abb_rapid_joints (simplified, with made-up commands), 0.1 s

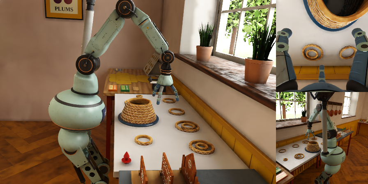R joints 9 21 113 2 40 -71, 423 -71 953, -2 1 -100, 50 87 0, 142, tips 0 -87 144, 75 43 144, -76 43 144. Torso joints 289. Base. Camera 134 -1335 1359, 10 96 -28, 99 -9 5
MoveAbsJ [9.4,20.9,113.3,2.0,40.0,-71.0], v10, fine, tool0;
g_MoveTo 142.1;
Set_thumb [0.0,-87.0,143.6];
Set_index [75.4,43.1,143.8];
Set_middle [-75.5,42.9,143.7];
Set_torso [289.0];
Set_base [0.0,0.0,0.0];

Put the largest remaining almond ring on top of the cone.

MoveAbsJ [10.8,27.8,103.4,2.0,42.5,-72.2], v400, fine, tool0;
Set_thumb [0.0,-87.7,143.9];
Set_index [76.3,43.3,143.8];
Set_middle [-75.9,43.7,143.2];
Set_base [-0.1,-0.2,0.0];
